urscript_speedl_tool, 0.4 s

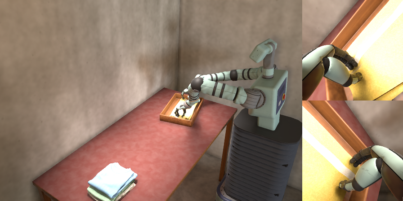R 273 1096 1934, 3 100 -2, -92 4 39, 47, tips 12 10 105, 18 69 105, 3 69 105. L 202 1120 1714, 1 100 -1, 90 -1 -43, 17, tips 14 -27 103, 18 -56 104, 4 -58 104. Base. Camera 1151, -1 50 87, 100 2 0

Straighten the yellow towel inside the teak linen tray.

speedl(in_tool([-0.010, 0.032, 0.013, 0.00, 0.00, 0.00]), a=5) # right
rq_move(106) # right
set_thumb([0.000, 0.000, 0.000]) # right
set_index([0.000, 0.000, 0.000]) # right
set_middle([0.000, 0.000, 0.000]) # right
speedl(in_tool([0.000, 0.000, 0.000, 0.00, 0.00, 0.00]), a=5) # left
rq_move(196) # left
set_thumb([-0.003, 0.008, 0.004]) # left
set_index([0.000, -0.004, 0.004]) # left
set_middle([0.000, 0.000, 0.003]) # left
set_base([0.000, 0.000, 0.000])
